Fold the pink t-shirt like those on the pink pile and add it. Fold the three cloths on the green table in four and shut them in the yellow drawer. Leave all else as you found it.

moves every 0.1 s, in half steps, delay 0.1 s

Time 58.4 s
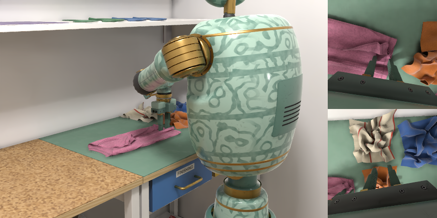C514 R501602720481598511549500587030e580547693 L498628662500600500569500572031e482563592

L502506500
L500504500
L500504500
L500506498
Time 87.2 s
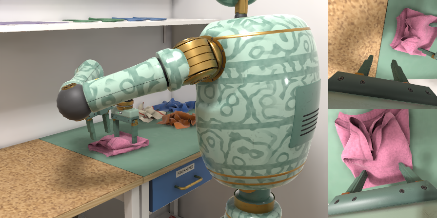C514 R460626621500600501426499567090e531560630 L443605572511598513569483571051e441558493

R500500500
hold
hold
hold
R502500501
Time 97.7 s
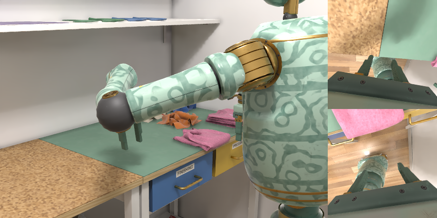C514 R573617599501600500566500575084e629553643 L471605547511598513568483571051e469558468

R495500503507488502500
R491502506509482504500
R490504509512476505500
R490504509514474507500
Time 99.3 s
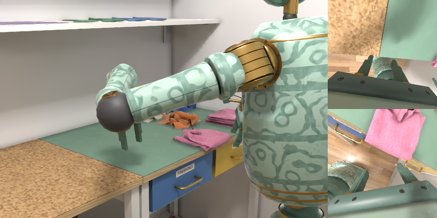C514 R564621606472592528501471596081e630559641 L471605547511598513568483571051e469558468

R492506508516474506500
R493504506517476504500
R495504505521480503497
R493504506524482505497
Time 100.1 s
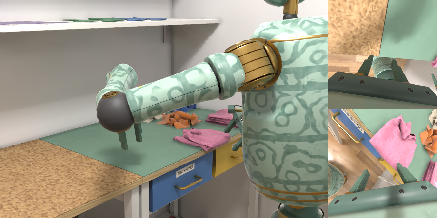C514 R561624610456578545475442577078e630565639 L471605547511598513568483571051e469558468

R493508506523482503500
R494508508526482504500
R493508506526482504500e489506498
R493508506525482502500
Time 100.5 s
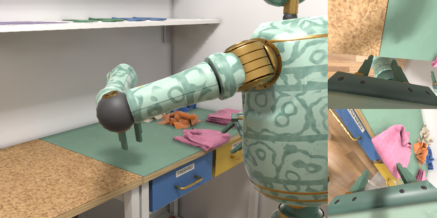C514 R559626611448568552467428561078e628567638 L471605547511598513568483571051e469558468

R493508506523482503497
R495510505523482503500
R495508503523482503500
R495506503519486502500
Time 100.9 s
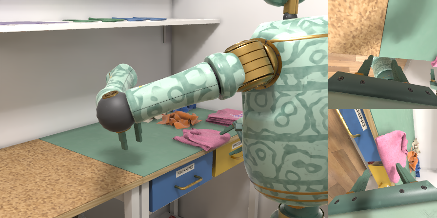C514 R558628612439557555461418542075e627568638 L471605547511598513568483571051e469558468

R497504503515490501500
hold
R500500500502498501500
hold
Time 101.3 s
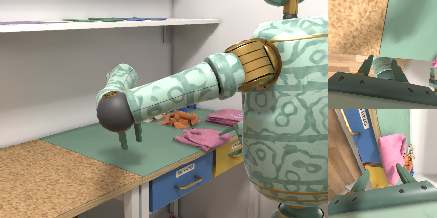C514 R557629613436553556460415535075e626569638 L471605547511598513568483571051e469558468

hold
hold
R497498503
R493498506
R491500506
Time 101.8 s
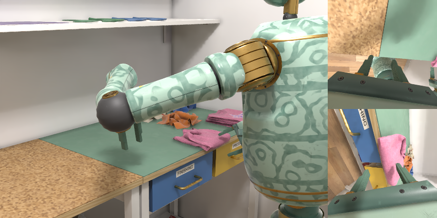C514 R556629614436553556460415534075e626568638 L471605547511598513568483571051e469558468

R491500506
R494498508
R494498508
R492498508498502500500
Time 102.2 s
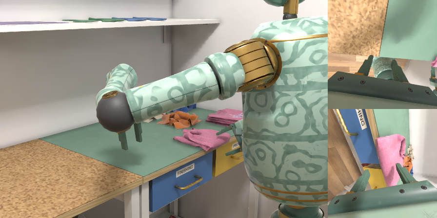C514 R554629615436553556460415535075e625568638 L471605547511598513568483571051e469558468

R491498506
R491498506
R491500506
R491500506
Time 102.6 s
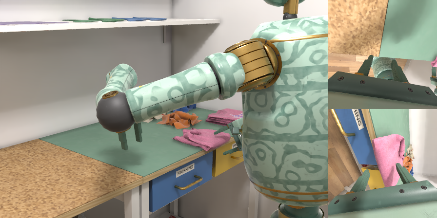C514 R552628617436553556461415536075e625567638 L471605547511598513568483571051e469558468

R493498506e489492505
R494498508e488492503
R492498508
R491498506
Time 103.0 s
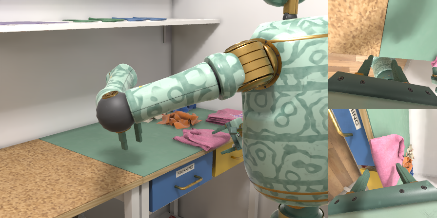C514 R551628618436553556461415536075e623566639 L471605547511598513568483571051e469558468

R491498506
R491498506
R492498508
R494498508
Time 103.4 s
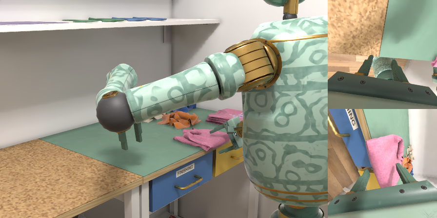C514 R549628620436553556461415536075e622565640 L471605547511598513568483571051e469558468

R493498506
R491498506
R492498508
R493498506
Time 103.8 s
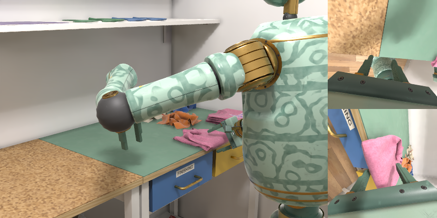C514 R547628622436553556461415536075e621564640 L471605547511598513568483571051e469558468

hold
R500500500
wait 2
R502490500501500498495
R504482499501500498485
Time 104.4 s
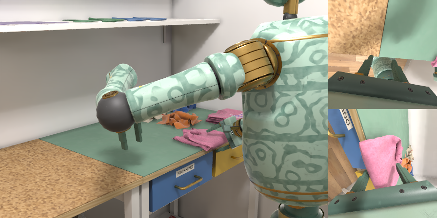C514 R546628622436553556460415536075e621563640 L471605547511598513568483571051e469558468

R503480497
R501482498500500500490
R501486498
R502488500500500502490
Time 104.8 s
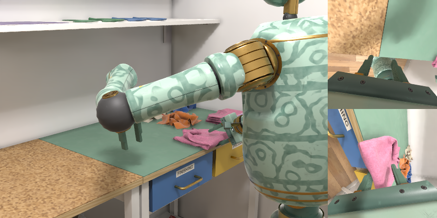C514 R547624622437554556460416535050e622562641 L471605547511598513568483571051e469558468

R502494500
R501500498500500500490
R503504497
R505506497500500500492
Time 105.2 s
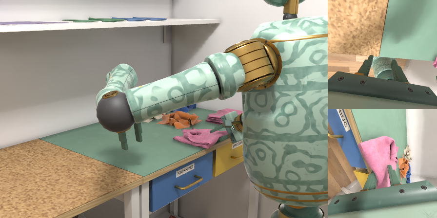C514 R547623621437553556460415535030e623562641 L471605547511598513568483571051e469558468

R505508495
R505508495500500500493e494502499
R503506497
R503504497500500500493
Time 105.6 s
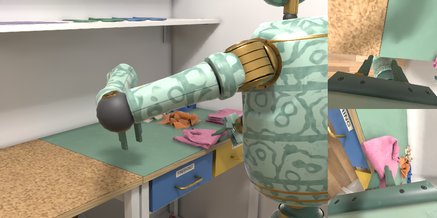C514 R548625621437553556460415535015e622563640 L471605547511598513568483571051e469558468

R505506497500500500493
R503506497
hold
R501500498
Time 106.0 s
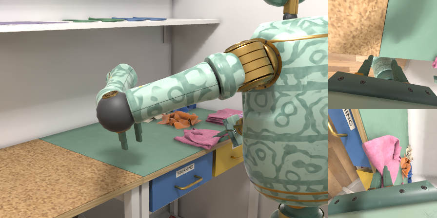C514 R548626620437553556460415535007e622564640 L471605547511598513568483571051e469558468

hold
hold
hold
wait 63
R497490505497500497500
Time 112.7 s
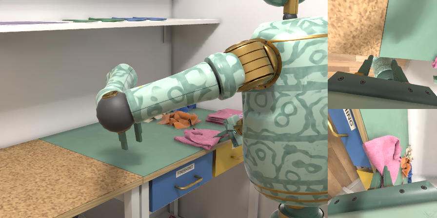C514 R549626620437553556460415535007e622564640 L471605547511598513568483571051e469558468

R492480508494500493500
R488470511491500490500
R485462516491500488500
R483458516489500488500
